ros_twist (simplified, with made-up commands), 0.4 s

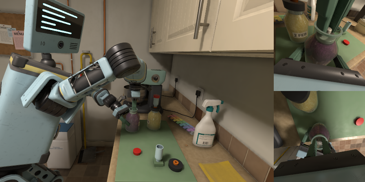R 464 -285 148, -1 0 -100, -57 -82 0, 18. L 461 -282 66, 25 -87 -42, -96 -28 0, 86. Base. Camera -61 -856 478, 66 70 -27, 74 -67 6

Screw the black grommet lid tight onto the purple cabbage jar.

right_twist: {linear: {x: -0.021, y: -0.154, z: 0.049}, angular: {x: -0.02, y: 0.00, z: -0.12}}
right_gripper: {position: 0.058}
left_twist: {linear: {x: 0.000, y: 0.000, z: 0.000}, angular: {x: 0.00, y: 0.00, z: 0.00}}
left_gripper: {position: 0.077}
cmd_vel: {linear: {x: 0.000, y: 0.000}, angular: {z: 0.000}}
